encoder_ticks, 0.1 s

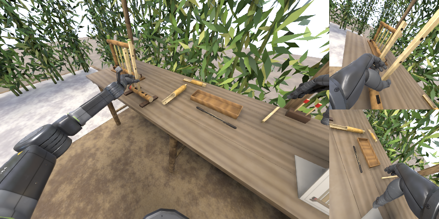R joints 14 107 16 108 99 -69 24, 453 -425 255, 0 0 -100, 100 0 0, 96, tips 15 -12 123, 21 106 124, 4 106 125, -13 107 122, -28 104 102. L joints 78 34 -64 64 15 -28 129, 821 241 147, 73 -60 -34, -66 -75 -9, 35, tips 15 -22 125, 21 -71 125, 4 -72 125, -13 -72 121, -28 -74 110. Torso joints 180. Base. Camera 167 4 487, 73 5 -68, 6 -100 -1
2206,3265,2234,3277,3173,1260,2316,96,15,-12,123,21,106,124,4,106,125,-13,107,122,-28,104,102,2939,2437,1324,2771,2215,1725,3513,35,15,-22,125,21,-71,125,4,-72,125,-13,-72,121,-28,-74,110,180,0,0,2048

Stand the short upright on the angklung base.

2207,3265,2233,3277,3173,1259,2316,96,15,-12,123,21,106,124,4,106,125,-13,107,122,-28,104,102,2936,2489,1323,2841,2242,1704,3500,35,15,-22,124,21,-71,125,4,-72,125,-13,-71,122,-28,-74,110,180,0,0,2048
